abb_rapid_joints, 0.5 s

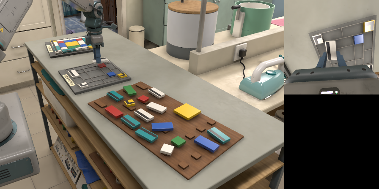R joints -48 52 -12 73 12 56 41, 539 411 60, 0 0 -100, -13 -99 0, 32. Torso joints 533. Base. Camera 158 -732 561, 41 76 -51, 88 -48 0
MoveAbsJ [-47.8,52.2,-12.4,72.9,11.7,56.2,40.8], vmax, fine, tool0;
g_MoveTo 31.5;
Set_torso [533.0];
Set_base [0.0,0.0,0.0];

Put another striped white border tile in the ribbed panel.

MoveAbsJ [-49.2,55.6,-10.1,68.3,9.8,56.9,36.2], vmax, fine, tool0;
g_MoveTo 0.2;
Set_base [-0.2,0.0,0.0];
